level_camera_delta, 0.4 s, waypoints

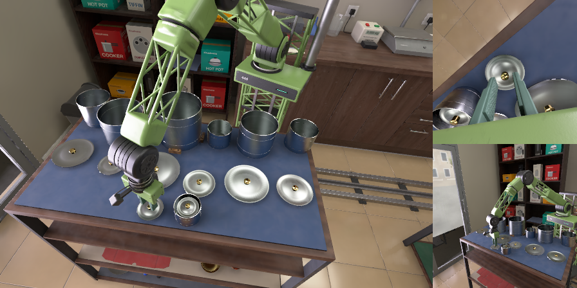R -173 674 358, 0 100 0, -86 0 50, 31. Base. Camera 1610, 4 72 69, 100 -6 0

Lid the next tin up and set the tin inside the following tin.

R500522500500500500485 B500500500
